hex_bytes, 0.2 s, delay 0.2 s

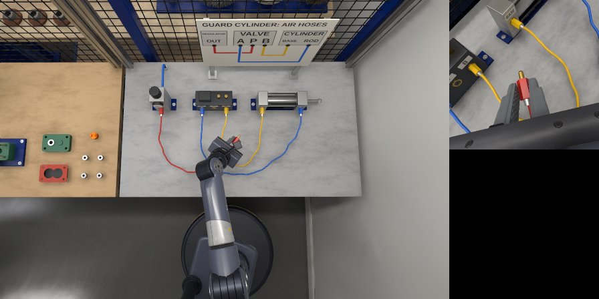R 38 998 166, 39 75 53, 80 0 -60, 16. Base. Camera 1125, 0 99 13, 100 0 0

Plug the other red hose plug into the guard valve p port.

80F67486A9297F66ABFFA800800800
